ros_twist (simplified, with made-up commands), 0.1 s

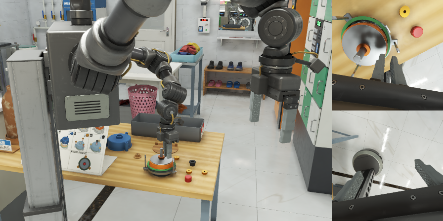R 416 -479 505, 0 0 -100, 0 -100 0, 110. L 380 191 110, 1 -4 -100, 27 -96 4, 13. Base. Camera 30 -1045 765, 25 91 -33, 96 -26 1

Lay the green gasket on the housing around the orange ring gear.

right_twist: {linear: {x: 0.000, y: 0.000, z: 0.000}, angular: {x: 0.00, y: 0.00, z: 0.00}}
right_gripper: {position: 0.110}
left_twist: {linear: {x: 0.001, y: 0.003, z: 0.006}, angular: {x: 0.06, y: -0.01, z: 0.00}}
left_gripper: {position: 0.013}
cmd_vel: {linear: {x: 0.000, y: 0.000}, angular: {z: 0.00}}
